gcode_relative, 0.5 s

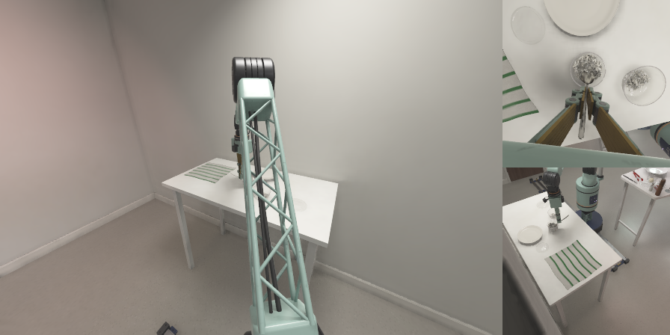R 560 -700 1000, 1 2 -100, -91 41 0, 6. Base. Camera 25 129 1474, 45 -80 -39, -87 -49 0

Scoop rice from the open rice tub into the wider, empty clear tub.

G91 G1 X4.8 Y11.8 Z-2.6 A-18.6 B8.2 C-1.4 S0.0
